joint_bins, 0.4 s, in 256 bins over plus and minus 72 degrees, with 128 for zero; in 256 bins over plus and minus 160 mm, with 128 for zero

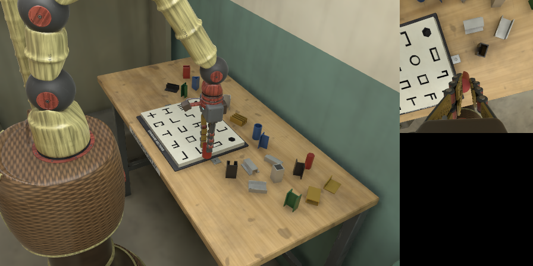R joints 13 7 31 110 0 32 -7, 474 -105 116, 0 0 -100, -11 -99 0, 16. Torso joints 270. Base. Camera 70 -939 876, 32 72 -61, 93 -37 4

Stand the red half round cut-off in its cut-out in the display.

106 132 125 121 127 134 185 0 128 128 128 128
